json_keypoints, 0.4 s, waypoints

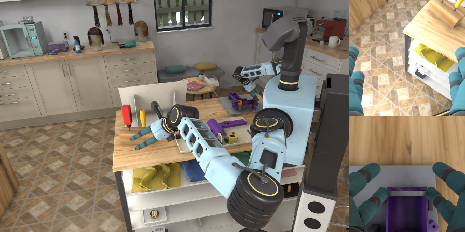R 269 -718 93, -50 -37 -78, -61 80 1, 62, tips 19 -39 131, 19 39 131, -19 33 131, -19 -33 131. L 463 276 316, 75 -25 -61, -32 -95 0, 112, tips 19 66 131, 19 -66 131, -19 -66 131, -19 66 131. Base. Camera 3 915 793, 43 -77 -46, -89 -46 -6
{"right": {"points": [329.1, -673.6, 187.3, 293.9, -750.7, 93.1, 244.5, -685.7, 93.7], "thumb": [18.6, -39.1, 131.0], "index": [18.6, 38.7, 131.5], "middle": [-18.6, 32.7, 131.1], "ring": [-18.6, -33.0, 131.2]}, "left": {"points": [372.6, 306.0, 388.6, 442.3, 213.4, 315.7, 483.9, 338.4, 315.7], "thumb": [18.6, 66.0, 131.1], "index": [18.6, -66.1, 131.0], "middle": [-18.6, -66.1, 131.0], "ring": [-18.6, 66.1, 131.0]}, "base": [0.0, 0.0, 0.000]}

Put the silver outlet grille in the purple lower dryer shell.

{"right": {"points": [328.9, -671.8, 182.9, 293.7, -750.3, 89.8, 243.8, -685.5, 89.9], "thumb": [18.6, -39.1, 131.4], "index": [18.6, 38.9, 131.5], "middle": [-18.6, 17.1, 128.2], "ring": [-18.6, -18.2, 128.3]}, "left": {"points": [372.5, 306.3, 388.5, 442.2, 213.6, 315.7, 483.8, 338.6, 315.7], "thumb": [18.6, 66.1, 131.0], "ring": [-18.6, 66.2, 131.0]}}
